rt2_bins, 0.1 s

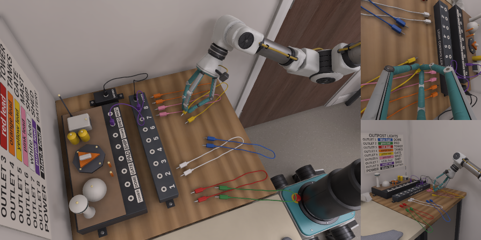R 540 -410 43, 54 33 -77, 78 -53 31, 4, tips 0 -10 200, 3 1 197, -10 8 200. Base. Camera 756 39 802, -20 -47 -86, -95 32 5

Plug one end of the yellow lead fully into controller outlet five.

0 128 128 128 128 128 128 255 128 128 128 128 128 128 128 128 128 128 128 128
